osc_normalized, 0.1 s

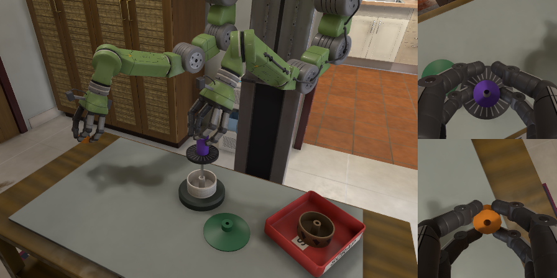R 605 -434 982, 42 -20 -88, -36 -93 4, 9, tips 19 -12 145, 18 13 146, -18 14 145, -18 -14 145. L 573 -45 1075, 51 -24 -83, -45 -89 -2, 6, tips 18 11 145, 18 -11 144, -18 -22 147, -18 21 147. Base. Camera 1142 232 1467, -77 -34 -54, -41 91 2

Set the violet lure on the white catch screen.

[0.000, 0.000, 0.000, 0.000, 0.000, 0.000, 1.00, 0.000, 0.000, 0.000, 0.000, 0.000, 0.000, 0.000, 0.000, 0.000, 0.000, 0.000, 0.000, 0.005, -0.002, -0.066, 0.004, 0.010, 0.000, 1.00, 0.000, -0.007, -0.001, 0.000, 0.000, 0.000, 0.000, 0.007, 0.000, 0.000, -0.007, 0.000, 0.000, 0.000, 0.000]
